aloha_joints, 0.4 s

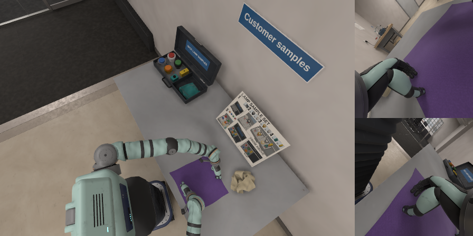R joints 43 30 -57 98 92 -73 -21, 366 3 13, 0 2 -100, -17 99 1, 38, tips 13 14 104, 18 64 106, 3 65 106. L joints 86 14 -134 31 -2 52 73, 589 42 13, 0 -1 -100, -16 99 -1, 36, tips 13 -15 105, 18 -63 105, 4 -64 105. Torso joints 295. Base. Camera 322 -53 1207, 11 42 -90, 96 -30 -2
[1.500, 0.244, -2.332, 0.549, -0.030, 0.914, 1.275, 0.45, 0.013, -0.015, 0.105, 0.018, -0.063, 0.105, 0.004, -0.064, 0.105, 0.755, 0.526, -0.995, 1.709, 1.607, -1.266, -0.360, 0.47, 0.013, 0.014, 0.104, 0.018, 0.064, 0.106, 0.003, 0.065, 0.106, 0.295, 0.000, 0.000, 0.000]

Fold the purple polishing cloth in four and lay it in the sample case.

[1.493, 0.241, -2.330, 0.544, -0.030, 0.905, 1.271, 0.37, 0.013, -0.022, 0.104, 0.018, -0.059, 0.104, 0.004, -0.062, 0.104, 0.753, 0.522, -0.995, 1.700, 1.608, -1.263, -0.369, 0.38, 0.013, 0.019, 0.104, 0.018, 0.059, 0.105, 0.003, 0.062, 0.105, 0.295, 0.000, 0.000, 0.000]
